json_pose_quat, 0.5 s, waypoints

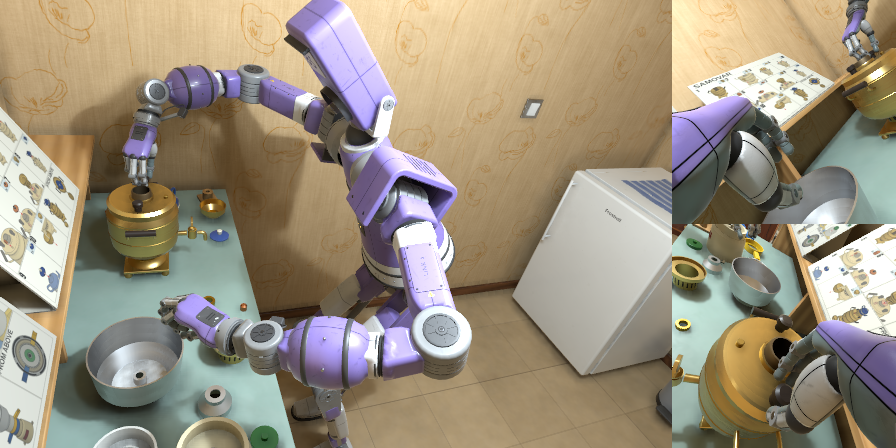R 560 -257 246, 0 0 -100, 42 91 0, 30, tips 15 24 124, 24 69 125, 6 69 125, -10 40 66. L 509 233 201, 46 -45 -77, -54 54 -64, 34, tips 15 -23 124, 24 -71 125, 6 -71 125, -10 -40 66. Base. Camera 527 893 909, -35 -75 -56, -93 32 16
{"right": {"position": [0.560, -0.257, 0.246], "rotation": [0.001, -0.217, -0.976, -0.001], "gripper": 0.030, "thumb": [0.015, 0.024, 0.124], "index": [0.024, 0.069, 0.125], "middle": [0.006, 0.069, 0.125], "ring": [-0.010, 0.040, 0.066]}, "left": {"position": [0.509, 0.233, 0.201], "rotation": [0.132, -0.360, 0.868, -0.315], "gripper": 0.034, "thumb": [0.015, -0.023, 0.124], "index": [0.024, -0.071, 0.125], "middle": [0.006, -0.071, 0.125], "ring": [-0.010, -0.040, 0.066]}, "base": [0.000, 0.000, 0.000]}

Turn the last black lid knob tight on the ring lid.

{"right": {"position": [0.560, -0.257, 0.245], "rotation": [0.001, -0.219, -0.976, 0.000], "gripper": 0.017, "thumb": [0.015, 0.027, 0.124], "index": [0.024, 0.060, 0.126], "middle": [0.006, 0.062, 0.125]}, "left": {"middle": [0.007, -0.072, 0.125]}}
